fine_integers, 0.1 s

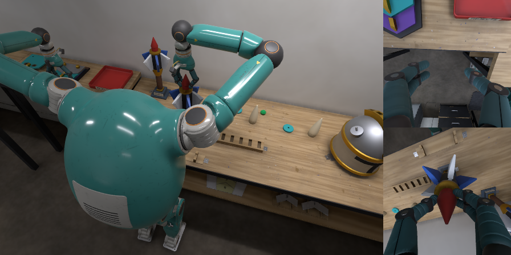R 338 -90 321, 4 -2 -100, 24 97 -1, 28, tips 0 -25 145, 12 19 147, -12 21 147. L 333 574 198, 1 0 -100, 0 -100 0, 68, tips 0 43 146, 12 -42 147, -12 -42 147. Base. Camera -388 -339 948, 61 19 -77, 29 -96 0
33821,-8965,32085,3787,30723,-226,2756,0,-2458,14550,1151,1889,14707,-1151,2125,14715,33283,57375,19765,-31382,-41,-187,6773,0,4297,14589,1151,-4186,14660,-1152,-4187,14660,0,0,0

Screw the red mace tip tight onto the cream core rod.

33795,-8940,32104,4724,30597,-247,1131,0,-1485,14355,1151,1589,14507,-1151,1460,14529,33292,57391,19745,-31382,-40,-185,6753,0,4335,14591,1151,-4231,14695,-1151,-4231,14695,4,-2,-1
